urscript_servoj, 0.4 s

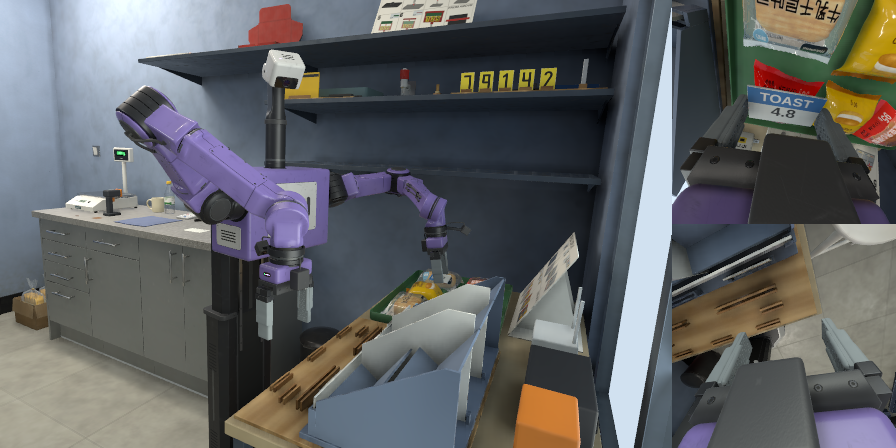R joints 160 44 6 119 -38 -65 46, 434 -328 1030, 0 0 -100, 0 -100 0, 94. L joints 117 74 56 121 -72 -89 -91, 464 316 993, 18 5 -98, -27 96 0, 89. Torso joints 810. Base. Camera 970 -863 1359, -61 77 -17, 78 62 3
servoj([2.7955, 0.7696, 0.1049, 2.0719, -0.6647, -1.1405, 0.8104]) # right
rq_move(0) # right
servoj([2.0439, 1.2835, 0.9775, 2.1156, -1.2506, -1.5483, -1.5862]) # left
rq_move(13) # left
set_torso([0.810])
set_base([0.000, 0.000, 0.0000])

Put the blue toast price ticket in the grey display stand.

servoj([2.8072, 0.7730, 0.0962, 2.0789, -0.6669, -1.1415, 0.8099]) # right
servoj([2.0454, 1.2813, 0.9782, 2.1163, -1.2491, -1.5492, -1.5833]) # left
rq_move(38) # left
set_base([-0.056, 0.003, -0.1363])
